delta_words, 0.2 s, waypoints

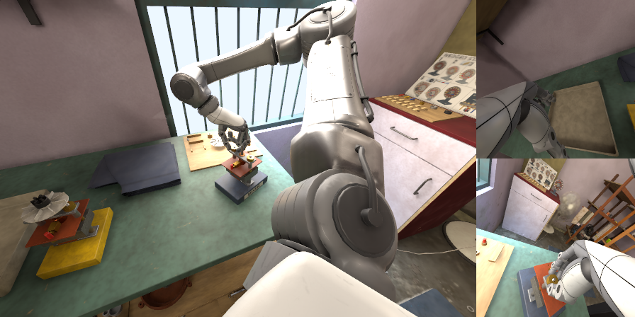R -12 343 492, 2 100 0, 100 -2 -5, 15, tips 16 35 134, 26 66 135, 7 66 134, -11 45 62. L -599 222 117, 0 100 0, 81 0 -59, 104, tips 9 10 133, 25 -112 135, 6 -113 135, -11 -113 131. Base. Head -54 38. Camera 497, 0 62 78, 100 0 0

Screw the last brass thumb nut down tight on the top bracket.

R right 0 cw 2 close 15t501516495i498492497m500495498r500502499 L right 0 tipaway 0
